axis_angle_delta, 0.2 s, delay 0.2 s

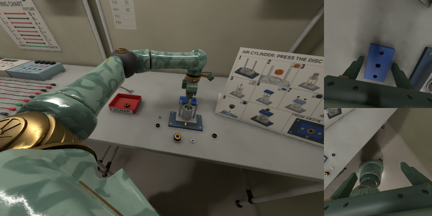R 464 -227 263, 0 0 -100, 0 -100 0, 110. L 620 254 16, 0 0 -100, -85 -52 0, 70. Base. Head 42 44. Camera 182 55 395, 54 48 -69, 67 -75 0

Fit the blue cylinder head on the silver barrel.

right position: 0.0 0.0 0.0
left position: 0.0 0.0 0.0; gripper: 3.0
base: 0.0 0.0 0.0
